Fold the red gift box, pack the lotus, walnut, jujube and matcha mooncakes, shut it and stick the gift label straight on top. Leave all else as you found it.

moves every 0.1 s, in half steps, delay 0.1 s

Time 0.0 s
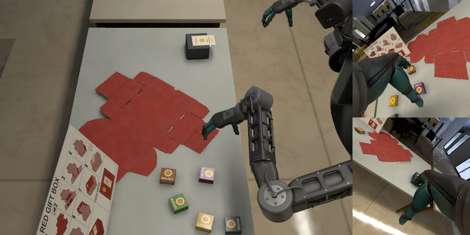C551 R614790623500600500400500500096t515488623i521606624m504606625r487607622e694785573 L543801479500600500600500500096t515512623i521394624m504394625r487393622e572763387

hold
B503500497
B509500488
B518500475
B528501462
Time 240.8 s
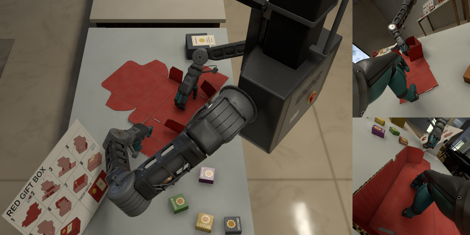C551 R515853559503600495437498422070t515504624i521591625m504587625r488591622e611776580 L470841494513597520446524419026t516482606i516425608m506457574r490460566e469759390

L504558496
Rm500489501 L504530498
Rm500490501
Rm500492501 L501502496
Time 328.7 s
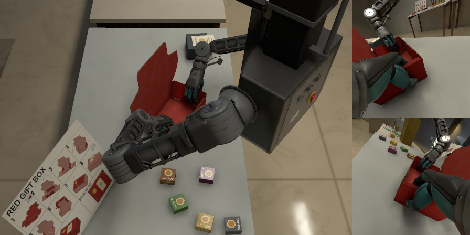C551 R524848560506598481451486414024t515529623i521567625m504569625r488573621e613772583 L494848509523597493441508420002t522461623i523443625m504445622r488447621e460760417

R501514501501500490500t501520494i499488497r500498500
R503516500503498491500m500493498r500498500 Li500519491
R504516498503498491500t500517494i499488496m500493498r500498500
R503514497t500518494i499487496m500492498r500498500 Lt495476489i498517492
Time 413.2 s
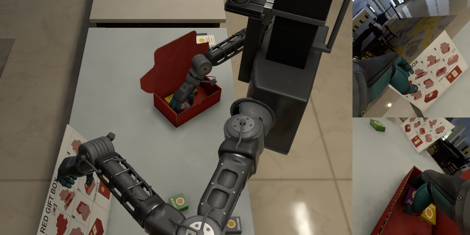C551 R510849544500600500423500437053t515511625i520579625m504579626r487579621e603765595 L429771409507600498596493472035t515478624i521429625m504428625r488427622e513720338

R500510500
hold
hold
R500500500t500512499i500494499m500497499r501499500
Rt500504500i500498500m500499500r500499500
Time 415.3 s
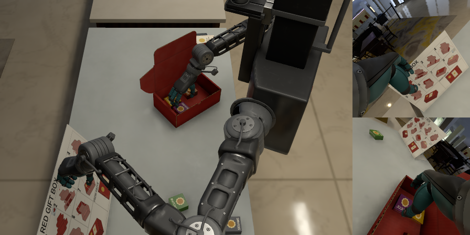C551 R510831545500600500423500437074t515502625i521591625m504592625r487591621e605757599 L429771409507600498596493472035t515478624i521429625m504428625r488427622e513720338

R498474446500482500500
R498482405500468500500e454536485
R497484369500456500500
R496486340499448499500
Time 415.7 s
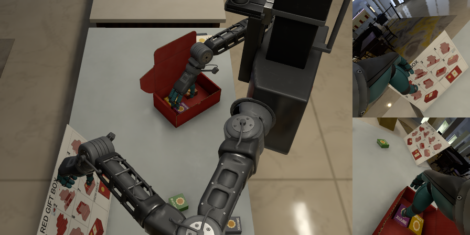C551 R510825533500600500432500427074t515502625i521591625m504591625r487591621e600760598 L429771409507600498596492472035t515478624i521429625m504428625r488427622e513720338

R497490327499442499500
R497494330500442500500
R497496339500446500500
R497506347500450500500
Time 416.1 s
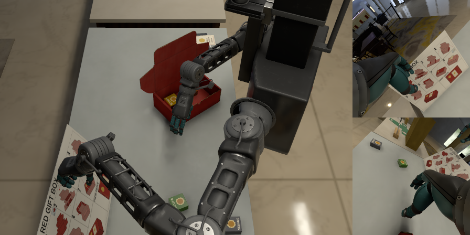C551 R509823498500600500466500406074t515502625i521591625m504591625r487591621e578776586 L429771409507600498596492472035t515478624i521429625m504428625r488427622e513720338

R498516353499450499500
R498528356499450499500
R496538354499452499500
R498544356500454500500
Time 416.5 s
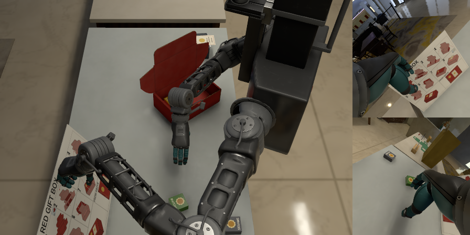C551 R509826467500600500503500400074t515502625i521591625m504591625r487591621e556783564 L429771409507600498596492472035t515478624i521429625m504428625r488427622e513720338

R499544363499454501500
R501540378497458500500e436478383
R501534400499466499500e448472397
R497520442500482500500
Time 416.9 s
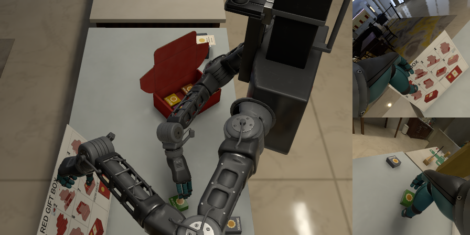C551 R508834441500600500533500406074t515502625i521591625m504591625r487591621e541782537 L429771409507600498596492472035t515478624i521429625m504428625r488427622e513720338

R499506480499494501500
hold
hold
hold
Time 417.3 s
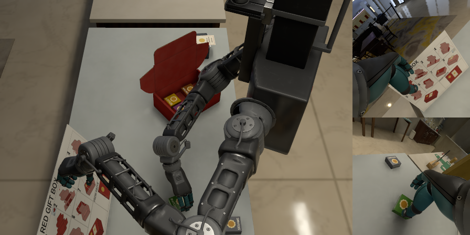C551 R508838431500600500544500410074t515502625i521591625m504591625r487591621e537780529 L429771409507600498596493472035t515478624i521429625m504428625r488427622e513720338

hold
R495530509500508500500
R491558513500514500500
R493564510500512500500
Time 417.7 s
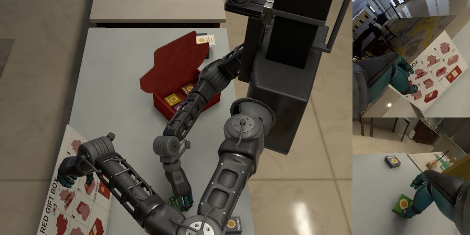C551 R508840431499600500542500409074t515502625i521591625m504591625r487591621e538781529 L429771409507600498596493472035t515478624i521429625m504428625r488427622e513720338

R497552503
R500536500
R500522500500500500500
R500510500
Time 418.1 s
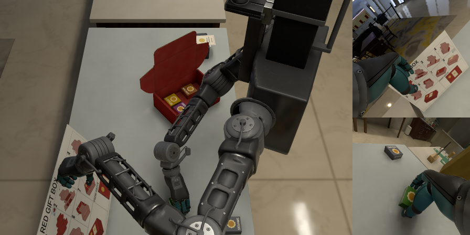C551 R507851432500600500537500407074t515502625i521591625m504591625r487591621e541784527 L429771409507600498596493472035t515478624i521429625m504428625r488427622e513720338

hold
R500500500
hold
Rt500504500i500495500m500495501r500495500
hold
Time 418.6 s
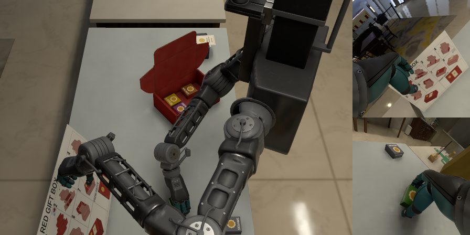C551 R507853433500600500537500407073t515502625i521591625m504591625r487591621e542784527 L429771409507600498596493472035t515478624i521429625m504428625r488427622e513720338

Rt500504500i500495500m500495500r500495500
Rt500504500i500495500m500495500r500495500
Ri500495500m500495500r500495500
Rt500504500i500495500m500495500r500495500
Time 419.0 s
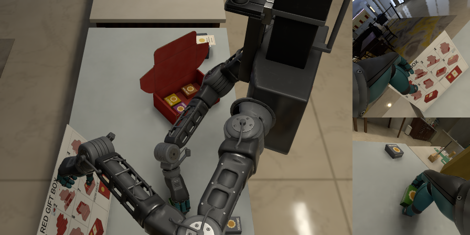C551 R507853433500600500537500407061t515508625i521584625m504584625r487584621e542784527 L429771409507600498596493472035t515478624i521429625m504428625r488427622e513720338

Rt500504500i500495500m500495500r500495500
Rt500504500i500495500m500495500r500495500
Rt500500499i501500500m500499500r500500501
Rt500506500i500498500r500499500
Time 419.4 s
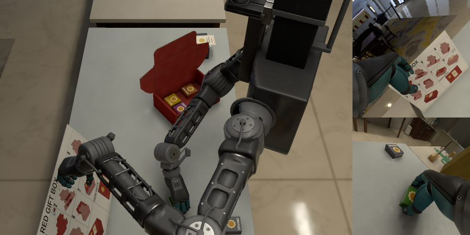C551 R507853433500600500537500407055t515509625i520579625m504579626r487579622e542784527 L429771409507600498596493472035t515478624i521429625m504428625r488427622e513720338

Rt500513499i500495499m500499499
Rt501516499i500493499m500496499r500498499
R500498500t500514499i500493499r500497499
R500484500t500515498i500491499m500494499
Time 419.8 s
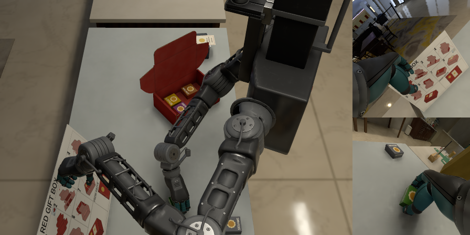C551 R507853433500600500537500407053t515511624i521579625m504580625r487580622e542784527 L429771409507600498596493472035t515478624i521429625m504428625r488427622e513720338

R499468499
R497452500
R500438506500502500500
R511424532500512500500
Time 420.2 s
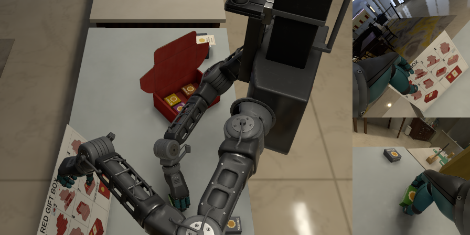C551 R507845432500600500537500407053t515511624i521579625m504579625r487579621e540783529 L429771409507600498596493472035t515478624i521429625m504428625r488427622e513720338

R524420566500522500500e511494597
R535428603500532500500
R541440623500540500500
R547462626501540499500
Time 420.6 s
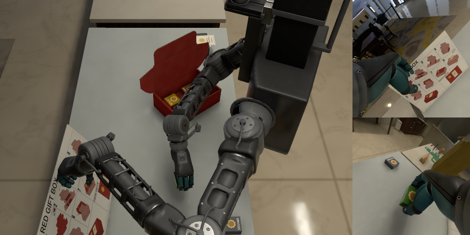C551 R512829448499600500520500402053t515511624i521579625m504579625r487579621e543782548 L429771409507600498596493472035t515478624i521429625m504428625r488427622e513720338

R551480621501536499500
R554490621501534499500
R555492625500534500500
R558496628500534500500
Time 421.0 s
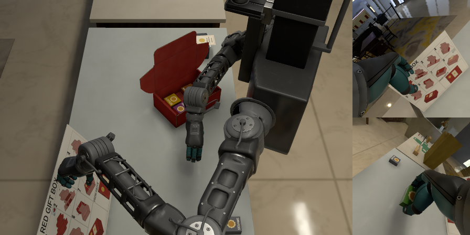C551 R521824471500600500496500400053t515511624i521579625m504579625r487579621e563780574 L429771409507600498596493472035t515478624i521429625m504428625r488427622e513720338

R560496629501534499500
R557496630501534499500
R553496631503532500500
R546498630503532500500
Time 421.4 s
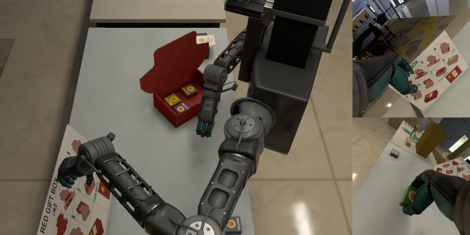C551 R535823502500600500467499405053t515511624i521579625m504579625r487579621e591766595 L429771409507600498596493472035t515478624i521429625m504428625r488427622e513720338

R539498629500532500500
R527498626500534500500t499515499r501498500
R513500627500534500500
R481502632500536500500
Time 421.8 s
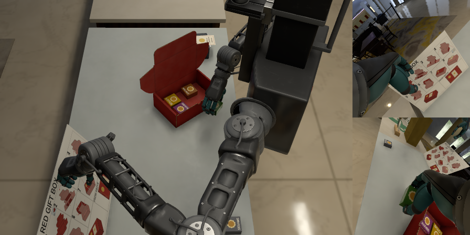C551 R542822526500600500448500415053t515511624i521579625m504579625r487579621e613739604 L429771409507600498596493472035t515478624i521429625m504428625r488427622e513720338

R450506636500540500500
R435510620500536500500
R438518593500528500500
R462542552500516500500
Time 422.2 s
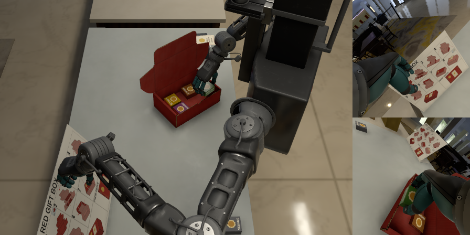C551 R532824556500600500425500434053t515511624i521578625m504579625r488579621e619727604 L429771409507600498596493472035t515478624i521429625m504428625r488427622e513720338

R485566519
R499586501
R500592497
R501580499
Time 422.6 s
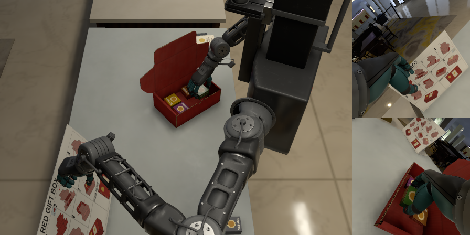C551 R529839560500600499422500437053t515511624i521578625m504579625r488579621e614736604 L429771409507600498596493472035t515478624i521429625m504428625r488427622e513720338

R500562500
R501542501
R500524500e489510500
R500510500
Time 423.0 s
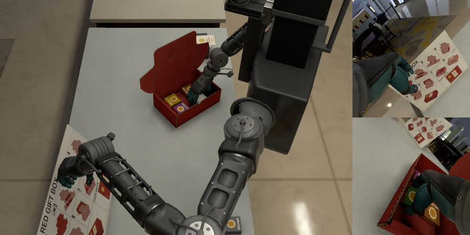C551 R529851560500600500422500437053t515511624i521578625m504579625r488579621e611745603 L429771409507600498596493472035t515478624i521429625m504428625r488427622e513720338

hold
hold
hold
Rt500512499i499494499m500496499r500499500 L499494540510502498500
R500496500t500504500i500498500m500499500 L499488581521506495500
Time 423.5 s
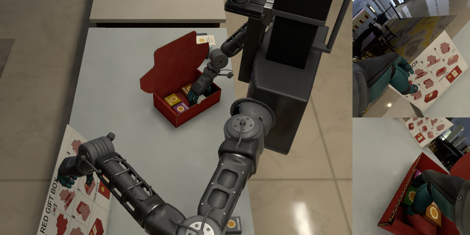C551 R529852560500600500422500437053t515511624i521578625m504579625r488579621e610746603 L429771409507600498596493472035t515478624i521429625m504428625r488427622e513720338

R499484501t500499500i500501500m500501500r500501500 L497482612527508492500
R499468501t500497500i500503500m500503500r500503500 L496480622531506490500
R500450500t500495500i500505500m500505500r500506500 L496480636535506489500
R501438501t500491500i500512500m500511500r500511500 L497480642536508487500e430510549
